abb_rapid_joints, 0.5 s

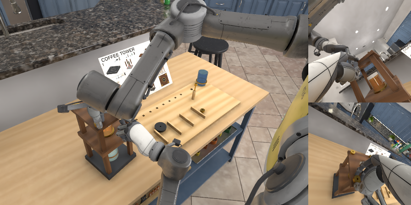R joints 96 8 -90 88 70 -100 141, 603 144 321, 0 1 -100, 75 -66 -1, 16, tips 16 35 133, 28 70 136, 7 64 134, -11 47 60. L joints 18 30 -65 105 -71 -73 98, 569 92 252, 87 6 -49, -48 -4 -87, 0, tips 27 -85 102, 31 -118 131, 5 -44 70, -11 -40 63. Torso joints 864. Base. Camera 186 463 836, 42 -64 -65, -83 -56 2
T_ROB_R: MoveAbsJ [95.9,8.0,-90.4,88.3,70.0,-100.0,140.9], vmax, fine, tool0;
T_ROB_R: g_MoveTo 15.6;
T_ROB_R: Set_thumb [16.1,35.2,133.2];
T_ROB_R: Set_index [28.5,69.7,135.6];
T_ROB_R: Set_middle [6.6,64.3,133.5];
T_ROB_R: Set_ring [-11.2,46.7,59.6];
T_ROB_L: MoveAbsJ [18.3,29.7,-64.9,105.3,-71.2,-73.4,98.1], vmax, fine, tool0;
T_ROB_L: g_MoveTo 0.0;
T_ROB_L: Set_thumb [27.2,-85.1,101.6];
T_ROB_L: Set_index [30.7,-118.1,131.1];
T_ROB_L: Set_middle [5.4,-43.5,70.0];
T_ROB_L: Set_ring [-10.8,-40.3,63.3];
Set_torso [863.7];
Set_base [0.0,0.0,0.0];

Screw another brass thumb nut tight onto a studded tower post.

T_ROB_R: MoveAbsJ [94.4,23.3,-96.2,104.9,49.8,-66.9,99.2], vmax, fine, tool0;
T_ROB_R: g_MoveTo 31.9;
T_ROB_R: Set_thumb [14.7,27.4,134.3];
T_ROB_R: Set_index [26.5,74.3,135.0];
T_ROB_R: Set_middle [6.6,74.9,135.7];
T_ROB_R: Set_ring [-10.2,43.3,67.3];
T_ROB_L: MoveAbsJ [18.2,29.8,-64.9,105.2,-70.2,-73.1,97.4], vmax, fine, tool0;
T_ROB_L: Set_thumb [27.5,-85.2,101.9];
T_ROB_L: Set_index [29.7,-95.5,135.9];
T_ROB_L: Set_middle [5.5,-43.4,68.8];
T_ROB_L: Set_ring [-10.8,-40.3,63.7];
Set_base [-0.1,0.1,0.0];
